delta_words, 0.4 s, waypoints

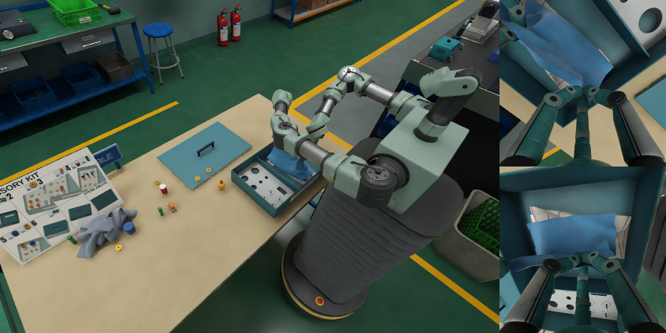R 318 945 860, -2 98 19, 18 19 -96, 0, tips 0 -7 148, 6 2 149, -8 5 149. L 213 929 959, 12 99 -12, -87 4 -48, 0, tips 0 10 148, 6 -5 148, -5 -3 148. Base. Camera 1062, 4 77 64, 100 -5 0

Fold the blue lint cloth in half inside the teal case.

R left 2 up 16 near 8 tipnear 4 ccw 3 tipleft 4 open 9t500515492i481490488m520488487 L left 1 up 1 near 2 tipaway 0 open 5t500484492i483511488m517510488
